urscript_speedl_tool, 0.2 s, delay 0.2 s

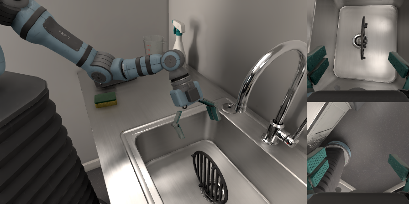R -151 299 -186, 0 100 0, -36 0 -93, 120. L 125 439 433, 34 84 -42, -88 12 -47, 120. Camera 686, -3 60 80, 100 5 0

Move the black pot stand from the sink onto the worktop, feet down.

speedl(in_tool([0.000, 0.000, 0.000, 0.00, 0.00, 0.00]), a=5) # right
rq_move(0) # right
speedl(in_tool([-0.034, 0.008, 0.088, 0.08, 0.00, 0.00]), a=5) # left
rq_move(85) # left
